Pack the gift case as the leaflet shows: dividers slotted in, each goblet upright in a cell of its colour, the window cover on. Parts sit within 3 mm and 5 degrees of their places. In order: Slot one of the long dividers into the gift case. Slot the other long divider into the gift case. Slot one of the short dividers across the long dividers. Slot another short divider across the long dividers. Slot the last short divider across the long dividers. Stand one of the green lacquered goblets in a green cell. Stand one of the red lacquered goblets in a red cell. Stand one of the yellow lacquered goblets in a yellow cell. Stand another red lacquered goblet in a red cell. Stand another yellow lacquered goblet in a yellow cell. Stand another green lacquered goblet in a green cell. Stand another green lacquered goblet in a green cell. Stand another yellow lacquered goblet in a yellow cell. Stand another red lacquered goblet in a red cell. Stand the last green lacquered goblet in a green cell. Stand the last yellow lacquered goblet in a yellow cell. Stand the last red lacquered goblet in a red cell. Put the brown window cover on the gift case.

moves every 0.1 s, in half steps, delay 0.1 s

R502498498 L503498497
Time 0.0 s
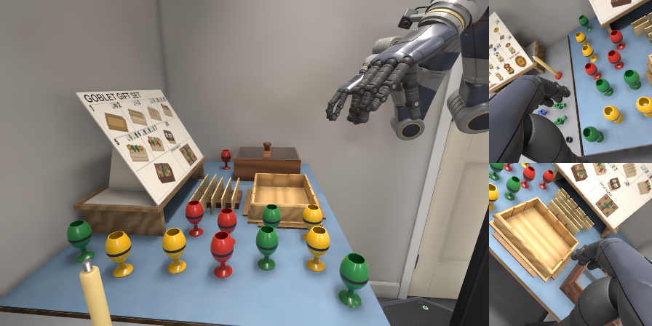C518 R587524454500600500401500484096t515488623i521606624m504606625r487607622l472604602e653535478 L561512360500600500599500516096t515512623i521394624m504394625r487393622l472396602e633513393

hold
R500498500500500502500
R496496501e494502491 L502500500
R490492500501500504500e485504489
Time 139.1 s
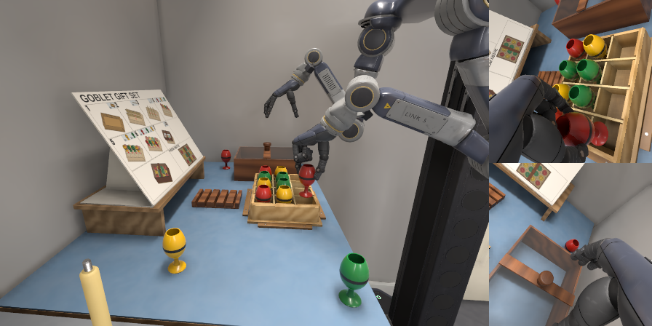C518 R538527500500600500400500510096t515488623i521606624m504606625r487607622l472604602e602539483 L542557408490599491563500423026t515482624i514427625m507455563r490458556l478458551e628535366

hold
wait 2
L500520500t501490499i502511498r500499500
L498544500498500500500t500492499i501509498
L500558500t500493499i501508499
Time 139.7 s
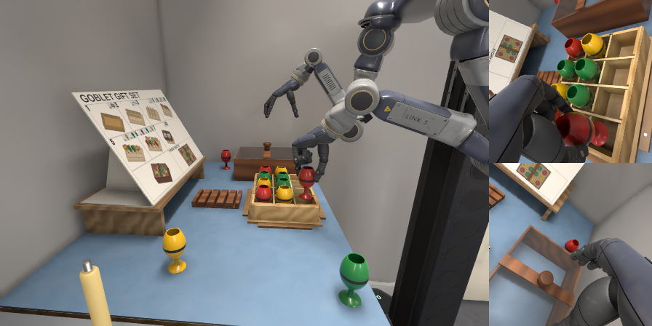C518 R538527500500600500400500510096t515488623i521606624m504606625r487607622l472604602e602539483 L542559408489599491563500423026t515482624i515427625m507455563r490457556l478458551e629534366

L502558500t500493499i501507499m500500501
L502544500t500494499i501506499m500500502r500501501l501500501
L502528500r500501502l501501501
L502514500i501506499m500500502l501501502
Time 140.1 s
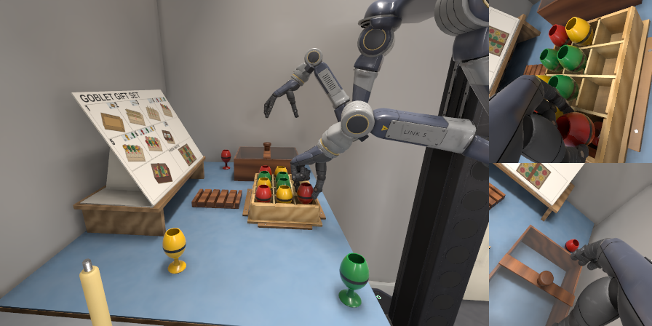C518 R538528500500600500400500510096t515488623i521606624m504606625r487607622l472604602e602539483 L542570408490599490563499423026t514483624i515427625m507455564r490457556l478458551e632533365

Lt501495499i501505499m500501502r500500502
Lt501495500
Lm500500502r500501501l500500501
Lt500496500i500503500m500500501
Lt500499500i500501500m500500499r500500499
L502498498t500501500i500499500m500500499r500499499l500500499
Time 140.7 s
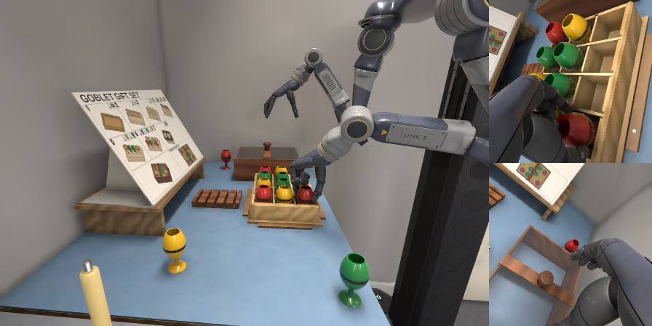C518 R538528500500600500400500510096t515488623i521606624m504606625r487607622l472604602e602539483 L542572408489599490563499423027t514484624i515427625m507456567r490459559l478459554e633533365

L502496498t500502500i500498500
L502492500t500503500i500497500
L502476500t500504500i500496500
L502458498t500506500i500491500m500500504r500502503l501501502
L501444494500498500500t501504500i500492500m500500506r500502504l501502503
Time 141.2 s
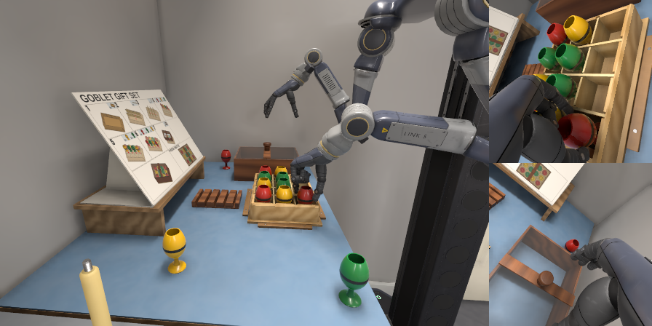C518 R538528500500600500400500510096t515488623i521606624m504606625r487607622l472604602e602539483 L542570408489599490563499423032t514487624i515423625m507456566r490458558l478459553e633533365

L503440486500494500500m500500506r500501502l501502503
L504454463500488500500r500500502l500501502
L506474439500480500500m500500502r500500502l500500502
L506488417500474500500
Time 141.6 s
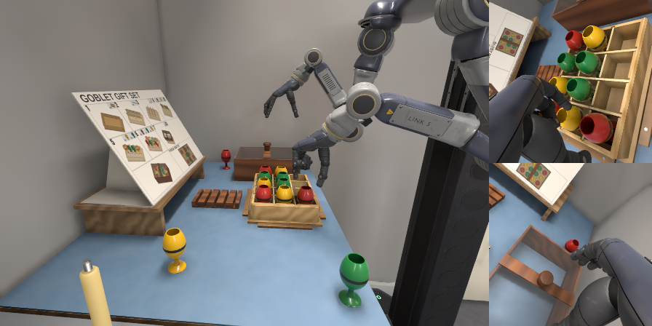C518 R538528500500600500400500510096t515488623i521606624m504606625r487607622l472604602e602539483 L542559404490599490567499426040t515491624i515416625m507456573r491460562l479462556e631534366

L506492403500470500500r499500502l500500502
L506494397500468500500r499500502
L506496397500466500500m500500501r500500502
L506496397500466500500l500499501
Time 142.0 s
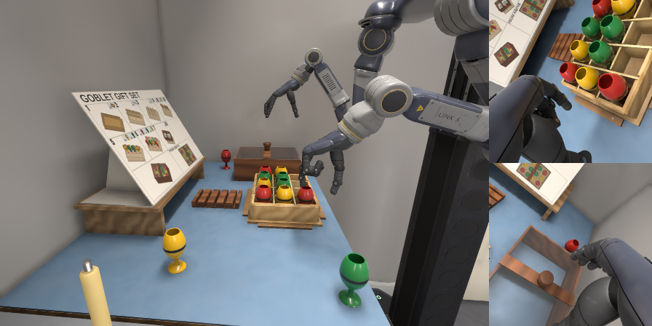C518 R538527500500600500400500510096t515488623i521606624m504606625r487607622l472604602e602539483 L543556384492599488581500442040t515491624i515416625m507456574r490460565l479462559e639530370

L506496399498468500500
L508496399498468500500
L508496397500468500500
L506496399500468500500
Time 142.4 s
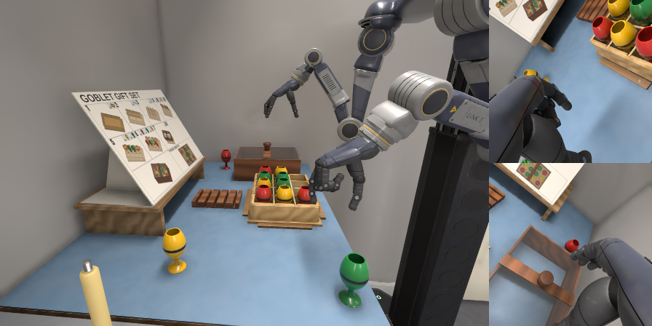C518 R538527500500600500400500510096t515488623i521606624m504606625r487607622l472604602e602539483 L545556362495599487593500464040t515491624i515416625m507456574r490460566l478461560e640529376

L504498405500468500500
L504508423500474500500
L505520445498482500500
L505536469498490500500
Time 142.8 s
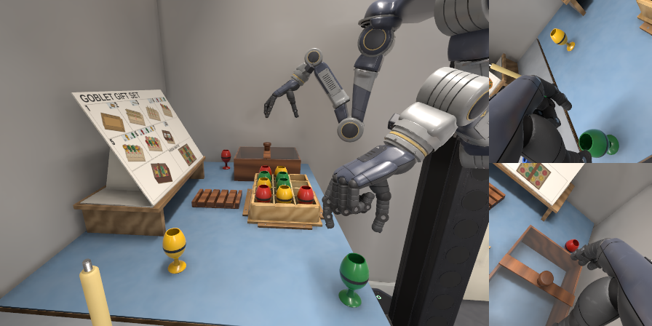C518 R538527500500600500400500510096t515488623i521606624m504606625r487607622l472604602e602539483 L545556342498599487599500486040t515491624i515416625m507456574r490460566l478461560e632533380

L505542487
L504528498
hold
L500500500
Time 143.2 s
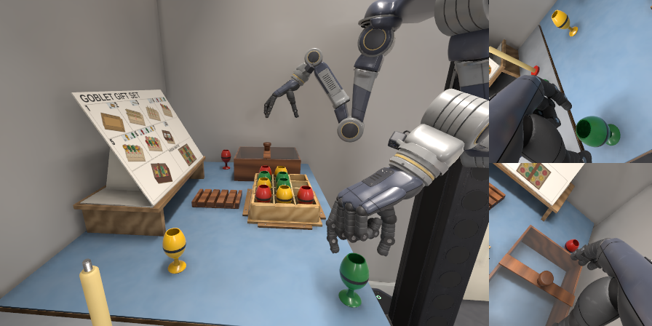C518 R538527500500600500400500510096t515488623i521606624m504606625r487607622l472604602e602539483 L546563338499599486600500490040t515491624i515416625m507456574r490460566l478461560e633532381

hold
L502504500t500496500i500504500
L502522502t500495500i500505500
L502540502i500505500
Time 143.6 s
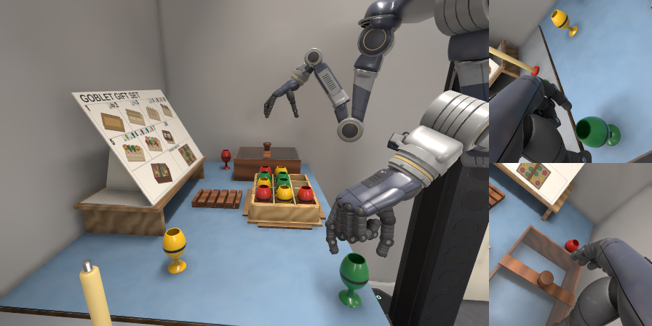C518 R538527500500600500400500510096t515488623i521606624m504606625r487607622l472604602e602539483 L546564338499599486600500490039t515490624i515417625m507456574r490460566l478461560e634532381

L502546502t500496500i500505500
L500542502t500497500i500505500
L502526500t500497500i500505500
Lt500496500i500505500
